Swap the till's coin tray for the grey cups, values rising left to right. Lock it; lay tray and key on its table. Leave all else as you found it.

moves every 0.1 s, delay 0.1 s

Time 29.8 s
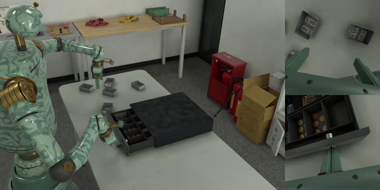C531 R473734518542586531538514409001e429690431 L435708630500600500495500400110e368653658

R499500501488499495500
R499500501492499497525
hold
R500500501499500500500
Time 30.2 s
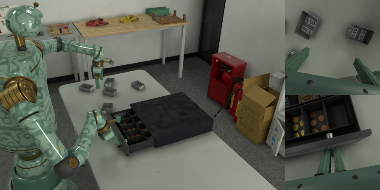C531 R472734518546587520539500408026e431692436 L435708630500600500495500400110e368653658

hold
hold
hold
R496492498
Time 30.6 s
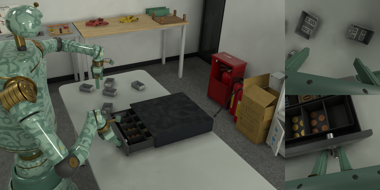C531 R473734518546587520539500408026e431692437 L435708630500600500495500400110e368653658

R493483498
R493471502
R497463508499500501540
R506468519498500504540
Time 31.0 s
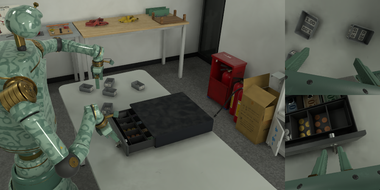C531 R470722519545587519539500408040e433692439 L435708630500600500495500400110e368653658

R514478530497500508540
R519489537495500510518
R521498540495500511500
R522502539495500511500
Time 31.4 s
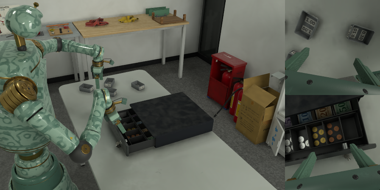C531 R478717534533594514539500408084e443689459 L435708630500600500495500400110e368653658

R521501536495500511500
R516501528497500509500
R510501520498500505500
R505500509499500502500
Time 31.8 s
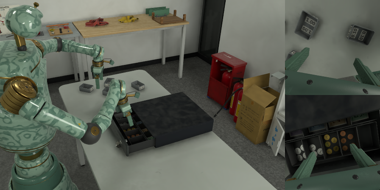C531 R485718547520598508539500408084e448682477 L435708631500600500495500400110e368653658

hold
R500500500
hold
R500501500
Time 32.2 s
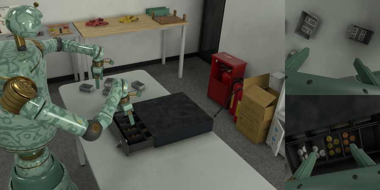C531 R485718547519598508539500408084e448682478 L435708630500600500495500400110e368653658

R500509499
R499519498
R498528498
R498533499
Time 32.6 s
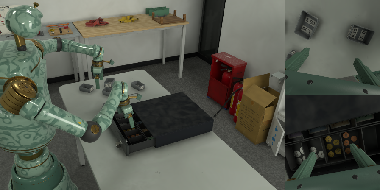C531 R485725547519598508539500408084e446685477 L435708630500600500495500400110e368653658

R499530499
R500523500
R500512500
hold
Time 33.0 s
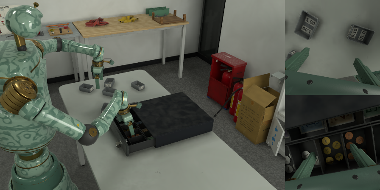C531 R485736547519598508539500408084e444687477 L435708630500600500495500400110e368653658

hold
R499499500501500500470
hold
hold
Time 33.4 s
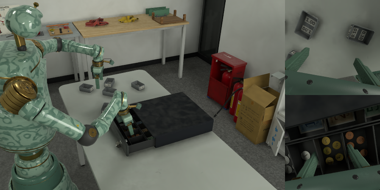C531 R485736547519598509539500408062e443687476 L435708630500600500495500400110e368653658

hold
hold
hold
R500490500500500500490
R500479500
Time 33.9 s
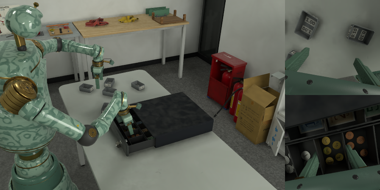C531 R485735547519598508539500408062e444687476 L435708630500600500495500400110e368653658

R500467499
R500460498
R503460489
R506465478
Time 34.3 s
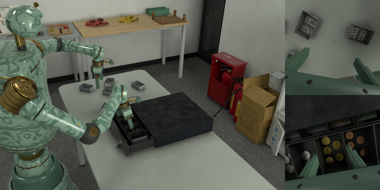C531 R485721546519598509540500408062e447683475 L435708630500600500495500400110e368653658

R511479464
R514492454
R515499450
R514500450
